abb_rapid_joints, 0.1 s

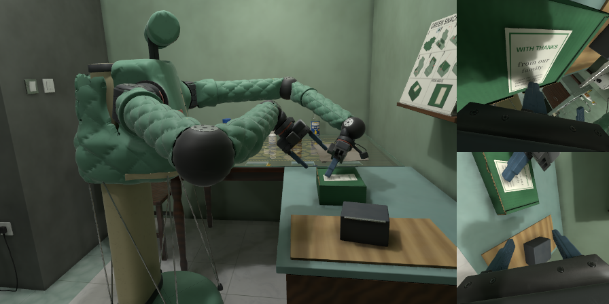R joints 78 53 -84 138 37 -88 -5, 662 -160 195, 71 -1 -71, 71 -1 71, 76. L joints 92 30 -108 92 135 -67 36, 724 -16 89, -48 -46 -75, -2 -85 53, 0. Torso joints 606. Base. Camera 601 -1214 463, -21 95 -23, 98 20 -6
T_ROB_R: MoveAbsJ [78.3,52.7,-84.2,137.7,37.4,-88.4,-5.1], vmax, fine, tool0;
T_ROB_R: g_MoveTo 76.5;
T_ROB_L: MoveAbsJ [92.0,30.0,-108.3,92.3,134.5,-66.7,36.3], vmax, fine, tool0;
T_ROB_L: g_MoveTo 0.0;
Set_torso [606.3];
Set_base [0.0,0.0,0.0];

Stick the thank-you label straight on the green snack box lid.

T_ROB_R: MoveAbsJ [78.2,56.1,-83.5,138.8,38.2,-86.8,-6.7], vmax, fine, tool0;
T_ROB_L: MoveAbsJ [92.3,30.1,-108.0,92.3,134.6,-67.1,36.6], vmax, fine, tool0;
T_ROB_L: g_MoveTo 0.3;
Set_base [0.1,0.1,0.1];
